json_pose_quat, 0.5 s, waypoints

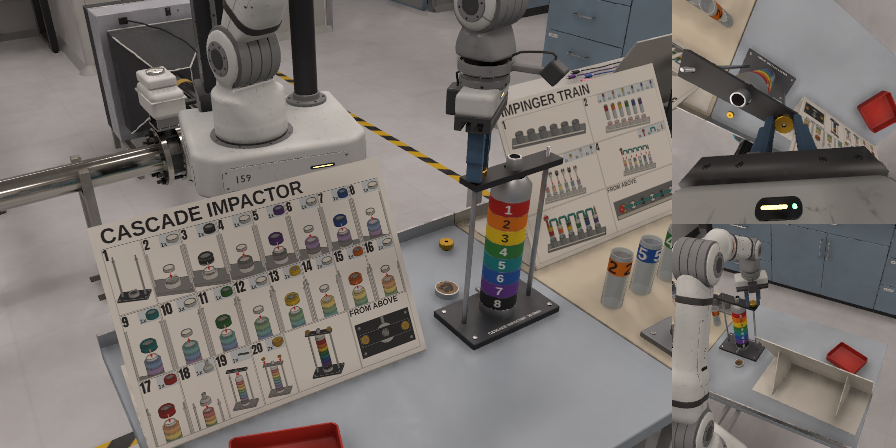R 568 226 282, 1 0 -100, 76 -65 0, 27. Base. Camera 1304 -193 683, -83 24 -51, 30 95 -3
{"arm": {"position": [0.568, 0.226, 0.282], "rotation": [0.000, 0.907, 0.420, 0.004], "gripper": 0.027}, "base": [0.000, 0.000, 0.000]}

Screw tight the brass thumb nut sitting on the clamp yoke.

{"arm": {"position": [0.568, 0.226, 0.281], "rotation": [-0.002, 0.993, -0.115, 0.004], "gripper": 0.000}}
